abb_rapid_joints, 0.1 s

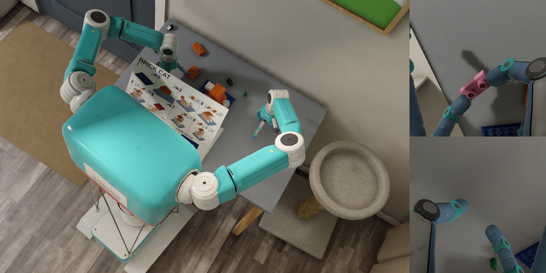R joints 91 47 -105 77 105 -62 -50, 547 -252 87, 0 -1 -100, -5 100 -1, 29, tips 0 -21 123, 96 0 109, 0 21 123, -96 0 108. L joints 68 51 -76 97 -102 77 99, 466 222 55, 0 0 -100, 78 63 0, 26, tips 0 21 111, 83 0 118, 0 -19 111, -86 0 117. Torso joints 391. Base. Camera -337 -390 1732, 37 16 -92, 62 -78 11
T_ROB_R: MoveAbsJ [90.9,47.2,-105.2,76.6,105.2,-62.1,-50.4], vmax, fine, tool0;
T_ROB_R: g_MoveTo 29.4;
T_ROB_R: Set_thumb [0.0,-21.5,123.4];
T_ROB_R: Set_index [96.1,0.0,108.7];
T_ROB_R: Set_middle [0.0,21.3,123.3];
T_ROB_R: Set_ring [-96.2,0.0,108.2];
T_ROB_L: MoveAbsJ [67.7,51.0,-76.0,97.3,-101.9,77.0,99.2], vmax, fine, tool0;
T_ROB_L: g_MoveTo 26.5;
T_ROB_L: Set_thumb [0.0,20.5,110.6];
T_ROB_L: Set_index [82.5,0.0,118.5];
T_ROB_L: Set_middle [0.0,-19.3,110.9];
T_ROB_L: Set_ring [-86.0,0.0,116.9];
Set_torso [391.0];
Set_base [0.0,0.0,0.0];

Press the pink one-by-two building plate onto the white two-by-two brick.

T_ROB_R: MoveAbsJ [90.8,47.3,-105.2,76.7,105.2,-62.1,-50.4], vmax, fine, tool0;
T_ROB_R: g_MoveTo 29.9;
T_ROB_R: Set_thumb [0.0,-21.2,123.4];
T_ROB_R: Set_middle [0.0,21.7,123.3];
T_ROB_R: Set_ring [-96.0,0.0,108.5];
T_ROB_L: MoveAbsJ [73.1,44.7,-75.2,93.3,-99.0,80.9,92.3], vmax, fine, tool0;
T_ROB_L: g_MoveTo 11.8;
T_ROB_L: Set_thumb [0.0,14.9,107.6];
T_ROB_L: Set_index [78.2,0.0,120.4];
T_ROB_L: Set_middle [0.0,-11.1,106.6];
T_ROB_L: Set_ring [-85.3,0.0,117.7];
